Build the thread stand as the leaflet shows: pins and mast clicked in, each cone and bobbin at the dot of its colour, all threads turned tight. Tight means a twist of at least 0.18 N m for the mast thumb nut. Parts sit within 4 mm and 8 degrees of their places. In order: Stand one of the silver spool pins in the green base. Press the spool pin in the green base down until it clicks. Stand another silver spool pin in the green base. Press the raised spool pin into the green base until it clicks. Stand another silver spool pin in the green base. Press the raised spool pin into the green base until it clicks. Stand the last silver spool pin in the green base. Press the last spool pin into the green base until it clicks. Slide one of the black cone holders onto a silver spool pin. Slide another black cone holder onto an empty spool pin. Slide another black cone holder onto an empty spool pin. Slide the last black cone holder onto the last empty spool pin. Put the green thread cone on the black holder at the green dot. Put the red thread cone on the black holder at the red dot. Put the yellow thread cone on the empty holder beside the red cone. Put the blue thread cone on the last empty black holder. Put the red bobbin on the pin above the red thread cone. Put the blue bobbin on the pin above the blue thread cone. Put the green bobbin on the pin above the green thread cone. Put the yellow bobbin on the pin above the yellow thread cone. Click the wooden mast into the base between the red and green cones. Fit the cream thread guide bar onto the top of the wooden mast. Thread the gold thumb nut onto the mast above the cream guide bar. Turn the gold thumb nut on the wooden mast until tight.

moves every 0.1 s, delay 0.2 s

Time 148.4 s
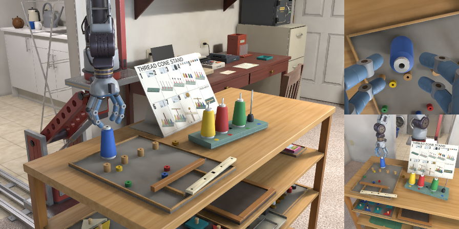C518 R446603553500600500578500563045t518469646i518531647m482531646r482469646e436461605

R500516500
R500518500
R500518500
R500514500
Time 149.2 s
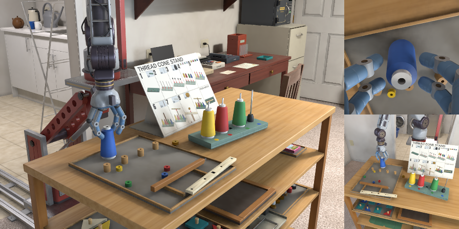C518 R446613553500600500578500563045t518469646i518531647m482531646r482469646e438467598

Rt500503500i500497500m500497500r500503500
Rt500506500i500493500m500494500r500506500
Rt500509500i500490500m500491500r500509500
Rt500510500i500489500m500489500r500511500
Rt500502500i500497499m500497500r500502500
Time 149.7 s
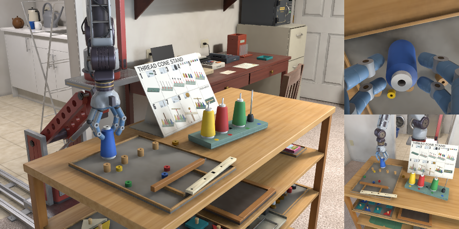C518 R446613553500600500578500563040t518472646i518528647m482528646r482471646e438467598

Rt500507498i500489496m500490497r500510497
Rt500511496i500483493m500484494r500516494
Rt500506498i500490497m500492497r500509497
Rt500506498i500489497m500492498r500510497
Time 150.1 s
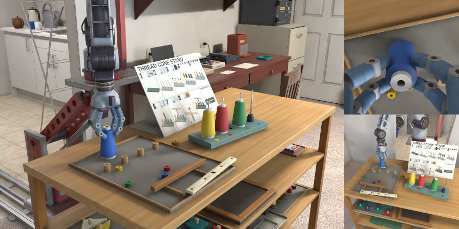C518 R446613553500600500578500563024t518479646i518520646m482519646r482479646e438467598

Rt500508497i500487496m500490497r500512496
Rt500509497i500485495m500488496r500514496
hold
hold
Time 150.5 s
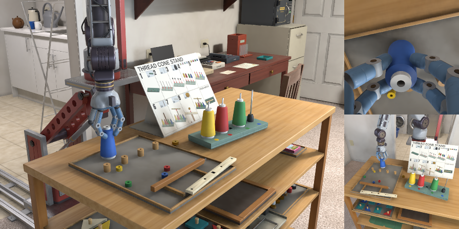C518 R446613553500600500578500563021t519481646i518518646m482517645r482481645e438467598

R500493500r500514495
R501485501
R506471503
R513461506
